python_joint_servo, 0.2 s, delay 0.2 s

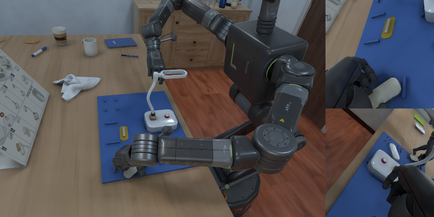R joints 129 49 -126 112 -47 44 128, 429 -129 112, 0 0 -100, -1 100 0, 34, tips 15 13 110, 15 81 111, 6 43 74, -10 40 66, -21 39 60. L joints 88 45 -84 65 110 -64 -43, 606 261 16, -15 1 -99, -53 84 9, 24, tips 16 -20 107, 16 -74 107, 6 -43 75, -10 -40 66, -21 -40 59. Torso joints 179. Base. Camera 679 696 626, -26 -74 -62, -96 27 8
right.servo_j([2.253, 0.854, -2.200, 1.961, -0.815, 0.763, 2.230])
right.gripper.move(0.034)
right.move_thumb(0.015, 0.013, 0.110)
right.move_index(0.015, 0.081, 0.111)
right.move_middle(0.006, 0.043, 0.074)
right.move_ring(-0.010, 0.040, 0.066)
right.move_little(-0.021, 0.039, 0.060)
left.servo_j([1.536, 0.778, -1.472, 1.126, 1.926, -1.111, -0.750])
left.gripper.move(0.024)
left.move_thumb(0.016, -0.020, 0.107)
left.move_index(0.016, -0.074, 0.107)
left.move_middle(0.006, -0.043, 0.075)
left.move_ring(-0.010, -0.040, 0.066)
left.move_little(-0.021, -0.040, 0.059)
torso.move(0.179)
base.move(0.000, 0.000, 0.000)

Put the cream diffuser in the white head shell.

right.move_thumb(0.015, 0.013, 0.111)
right.move_index(0.015, 0.080, 0.111)
right.move_middle(0.007, 0.044, 0.074)
left.servo_j([1.529, 0.779, -1.471, 1.128, 1.924, -1.104, -0.752])
left.gripper.move(0.020)
left.move_thumb(0.016, -0.024, 0.107)
left.move_index(0.016, -0.069, 0.108)
left.move_little(-0.022, -0.040, 0.060)
